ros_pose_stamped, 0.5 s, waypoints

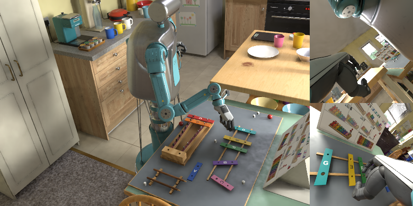R 437 -387 75, 1 0 -100, 51 -86 0, 19, tips 17 22 106, 17 70 107, 6 44 74. L 159 321 182, 59 -49 -64, -49 41 -76, 19, tips 16 -23 106, 17 -71 108, 7 -44 74. Base. Camera 368 -1693 1098, -19 82 -54, 98 17 -9
right_pose: {position: {x: 0.4368, y: -0.3874, z: 0.0748}, orientation: {x: -0.964, y: -0.266, z: -0.004, w: 0.001}}
right_gripper: {position: 0.0194}
right_thumb: {thumb_x: 0.0166, thumb_y: 0.0222, thumb_z: 0.1062}
right_index: {index_x: 0.0170, index_y: 0.0696, index_z: 0.1072}
right_middle: {middle_x: 0.0060, middle_y: 0.0437, middle_z: 0.0736}
left_pose: {position: {x: 0.1586, y: 0.3211, z: 0.1817}, orientation: {x: -0.384, y: 0.821, z: -0.381, w: 0.180}}
left_gripper: {position: 0.0193}
left_thumb: {thumb_x: 0.0164, thumb_y: -0.0230, thumb_z: 0.1062}
left_index: {index_x: 0.0169, index_y: -0.0707, index_z: 0.1076}
left_middle: {middle_x: 0.0065, middle_y: -0.0438, middle_z: 0.0740}
base: {forward: 0.0000, left: 0.0000, turn_left: 0.000}

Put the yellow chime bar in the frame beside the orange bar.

right_pose: {position: {x: 0.4874, y: -0.4132, z: 0.0670}, orientation: {x: -0.995, y: 0.095, z: -0.002, w: 0.000}}
right_gripper: {position: 0.0189}
right_thumb: {thumb_x: 0.0163, thumb_y: 0.0232, thumb_z: 0.1059}
right_index: {index_x: 0.0171, index_y: 0.0712, index_z: 0.1071}
right_middle: {middle_x: 0.0060, middle_y: 0.0435, middle_z: 0.0743}
left_pose: {position: {x: 0.1588, y: 0.3212, z: 0.1817}, orientation: {x: -0.384, y: 0.821, z: -0.382, w: 0.180}}
left_gripper: {position: 0.0196}
left_thumb: {thumb_x: 0.0163, thumb_y: -0.0231, thumb_z: 0.1061}
left_index: {index_x: 0.0168, index_y: -0.0707, index_z: 0.1075}
left_middle: {middle_x: 0.0065, middle_y: -0.0437, middle_z: 0.0735}
base: {forward: 0.0000, left: -0.0001, turn_left: 0.000}
